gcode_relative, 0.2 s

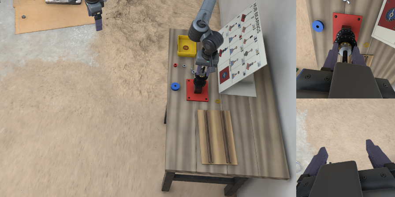R 578 -93 1096, 0 0 -100, 36 93 0, 94. L 361 406 979, 0 -1 -100, -59 81 -1, 35. Base. Camera 1227 814 2153, -41 -35 -84, -70 72 5

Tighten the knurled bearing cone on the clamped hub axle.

T2 G91 G1 X0.0 Y0.0 Z0.0 A0.0 B0.0 C0.3 S0.0
